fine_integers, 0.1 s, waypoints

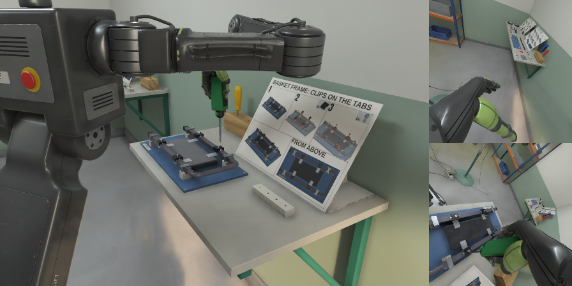R 408 -257 234, 22 -8 -97, 18 98 -5, 36, tips 18 20 124, 21 71 126, 4 71 126, -12 70 121, -27 67 109. L 332 480 368, 57 -50 -64, -45 -85 26, 96, tips 15 12 123, 21 -106 124, 4 -106 125, -13 -107 122, -28 -104 102. Base. Camera -515 -598 467, 87 33 -37, 36 -93 0
40842,-25675,23380,2555,29042,-970,3587,1753,2004,12447,2093,7103,12565,413,7078,12562,-1213,6979,12130,-2719,6650,10916,33192,48013,36842,24715,-4591,10032,9600,1503,1196,12309,2111,-10564,12424,399,-10617,12530,-1256,-10691,12154,-2816,-10436,10223,0,0,0

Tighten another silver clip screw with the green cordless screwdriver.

40733,-25749,23174,2557,29074,-995,2092,1504,5172,11449,1966,5063,11968,389,6124,12265,-1259,6476,11989,-2753,6741,10916,33195,48017,36830,24720,-4589,10032,9600,1501,1195,12310,2111,-10563,12425,399,-10616,12531,-1257,-10692,12153,-2816,-10435,10223,18,15,5
